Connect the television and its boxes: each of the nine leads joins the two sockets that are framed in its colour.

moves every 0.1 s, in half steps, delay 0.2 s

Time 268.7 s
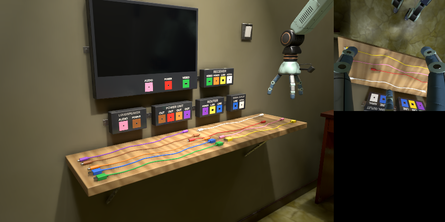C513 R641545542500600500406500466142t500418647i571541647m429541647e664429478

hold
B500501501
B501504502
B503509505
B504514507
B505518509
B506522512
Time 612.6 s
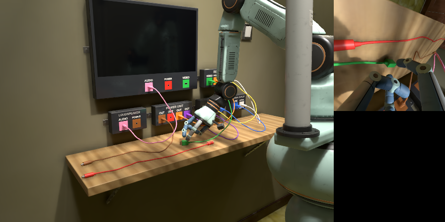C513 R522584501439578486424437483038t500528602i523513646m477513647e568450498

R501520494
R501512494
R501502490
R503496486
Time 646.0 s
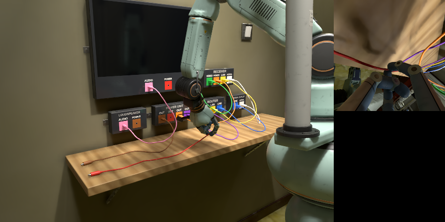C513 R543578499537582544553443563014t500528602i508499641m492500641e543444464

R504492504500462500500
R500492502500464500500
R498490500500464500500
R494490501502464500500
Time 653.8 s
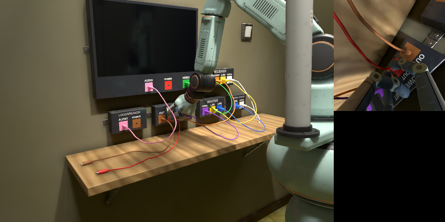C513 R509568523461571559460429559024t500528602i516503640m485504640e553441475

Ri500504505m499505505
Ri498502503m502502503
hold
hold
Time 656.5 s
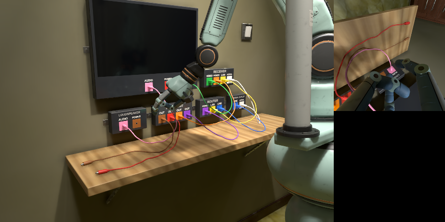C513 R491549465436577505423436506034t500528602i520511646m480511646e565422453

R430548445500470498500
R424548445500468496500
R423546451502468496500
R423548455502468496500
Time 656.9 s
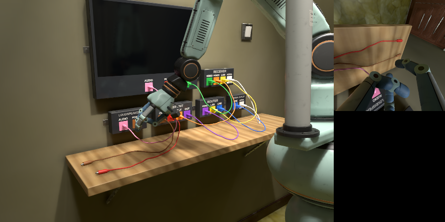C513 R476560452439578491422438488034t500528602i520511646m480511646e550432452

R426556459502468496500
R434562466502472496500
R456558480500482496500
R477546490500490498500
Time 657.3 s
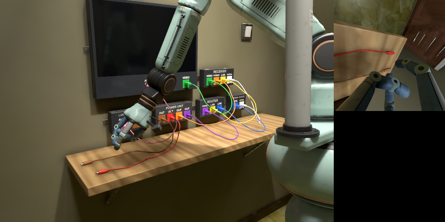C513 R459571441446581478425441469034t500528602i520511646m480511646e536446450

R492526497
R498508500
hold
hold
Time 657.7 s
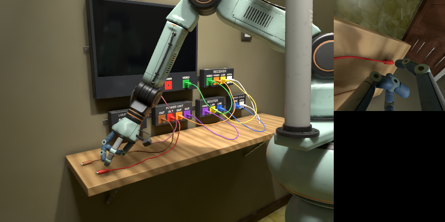C513 R453581438450582473427443462034t500528602i520511646m480511646e529456450

R500500500
R500504500
R500510502
R500512502500502500500
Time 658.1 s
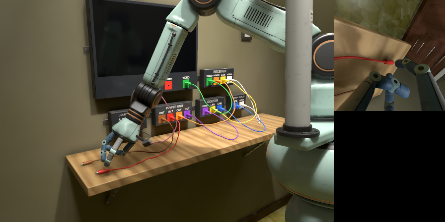C513 R453581438450582473427443462034t500528602i520511646m480511646e529456450

R500510502
R500510502500502500500
R500512502
R502512502500502500500
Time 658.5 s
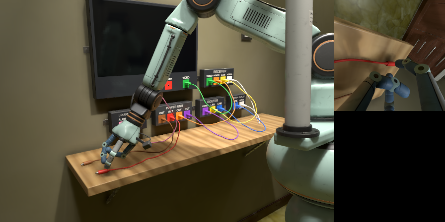C513 R453584438449582473427443462034t500528602i520511646m480511646e528458450

R500510500
R500510500
R500510500
R500510500
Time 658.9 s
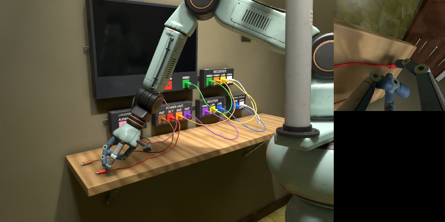C513 R453586439449582474427443463034t500528602i520511646m480511646e527460451

R500512500
R500512500
R500510500
R500500500
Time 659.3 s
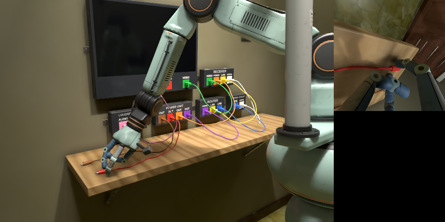C513 R453589439449582474427443463034t500528602i520511646m480511646e526462451

hold
Rm500499501
hold
hold
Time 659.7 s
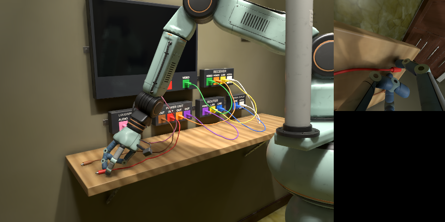C513 R453589439449582474427443463034t500528602i520511646m480512646e526462451

hold
Rm500499500
R500500500m500499499
R500498500
Rm500500499
hold
Rm500501500
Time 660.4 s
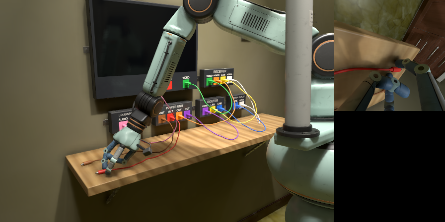C513 R453589439449582474427443463033t500528602i520511646m481511646e526462451

hold
Ri492495500m509495500
Ri482490492m518490492
Ri481489491m519489491
Ri482490490m519489488
Ri480492487m520491485
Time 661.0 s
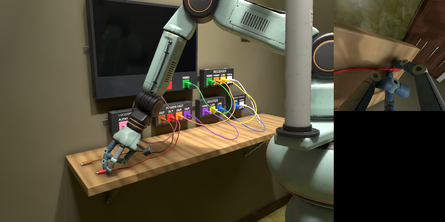C513 R453589439449582474427443463023t500528602i513507645m488507645e526462451

Ri479494486m521493485
Ri481495487m518496487
Ri482497489m517498490
hold
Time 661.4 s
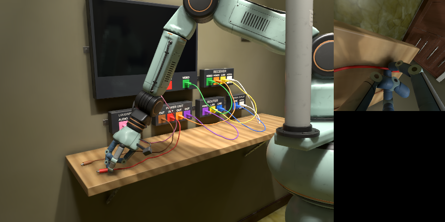C513 R453589439449582474427443463014t500528602i509500642m493499641e526462451

Rm516499491
hold
hold
R504474502500502500500
R511444507500504500500
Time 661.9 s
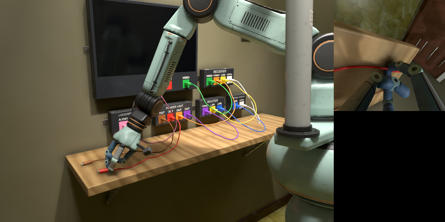C513 R453589439449582474427443463014t500528602i508500642m493499641e526462451

R524420516500512500500
R538410522500520500500
R549414527500528500500
R556422535500534500500
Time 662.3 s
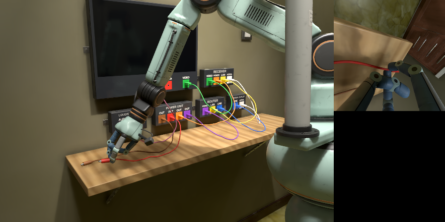C513 R456578441448582477425443467014t500528602i508500642m493499641e532452451

R560432538500536500500
R562440538502538500500
R562444538500538498500
R562446540500536498500
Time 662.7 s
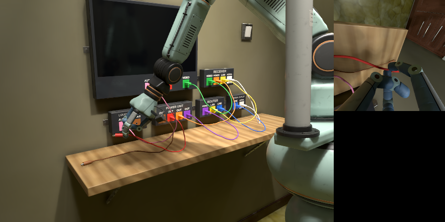C513 R467560448443581490420442486014t500528602i508500642m493499641e546435449

R560450542500536500500
R560456542500536500500
R561458546502536500500
R559460550502536500500
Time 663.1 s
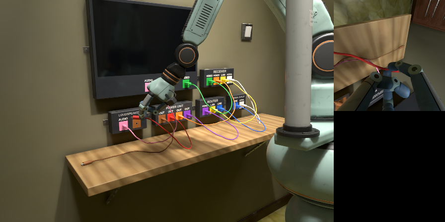C513 R481549457442581506419442509014t500528602i508500642m493499641e561423448

R560464556500538500500
R560468560500538500500
R559472564502538500500
R555476569502538500500
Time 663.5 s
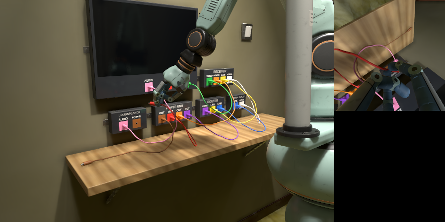C513 R495540468446581521425442530013t500528602i508500642m493499641e574416446

R550480577502538500500
R549482586502538500500
R541488592502538500500
R530492598502538500500
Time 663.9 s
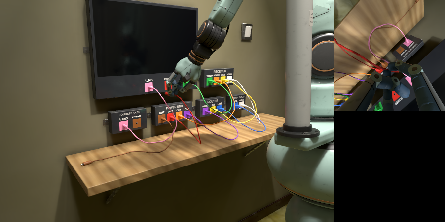C513 R507534484453581536436441550014t500528602i508500642m493499641e584412446

R508498604500532500500
R484500602500522500500
R472500581502512498500
R472500557
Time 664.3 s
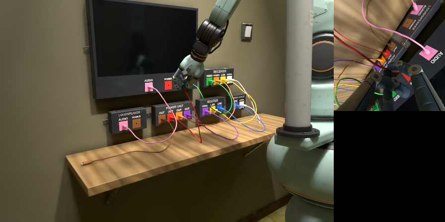C513 R514532505464581547452441565014t500528602i508500642m493499641e584413450

R483498528
hold
hold
hold
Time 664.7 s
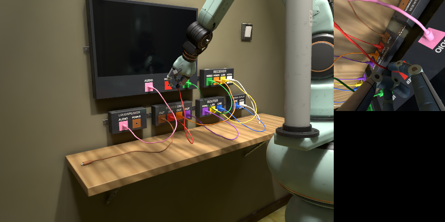C513 R509532518467581549454441567014t500528602i508500642m493499641e578417456

hold
hold
hold
hold
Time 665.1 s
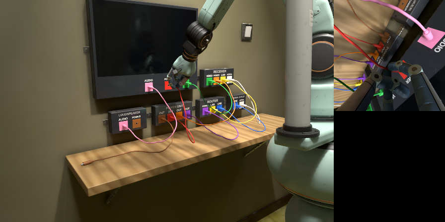C513 R509532518467581549455441567014t500528602i508500642m493499641e578417456

R498502502
R496504504
R495506507
R493506509
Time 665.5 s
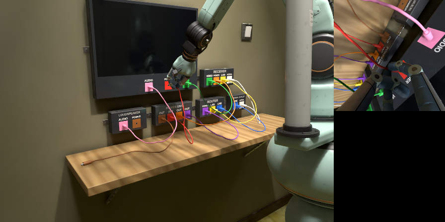C513 R509532518467581549455441567013t500528602i508500642m493499641e578417456

R495504509
R495502507
R494500505
R497498506
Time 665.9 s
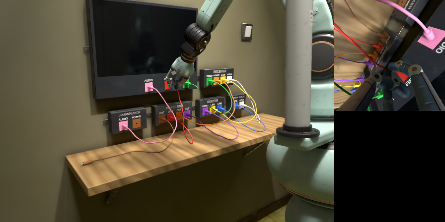C513 R508533519467581549455441567014t500528602i508500642m493499641e577418457

R497498506
R500500500
hold
hold
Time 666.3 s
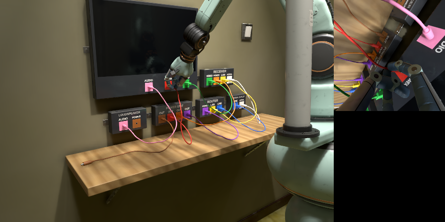C513 R507533520467581549455441567014t500528602i509499641m493498640e576418458

hold
hold
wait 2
R498496502
R498494504
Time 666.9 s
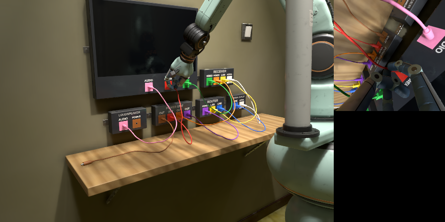C513 R507533520467581549455441567014t500528602i508499641m492498640e576418458

R498494504
R498494502
R498492502
R498492502
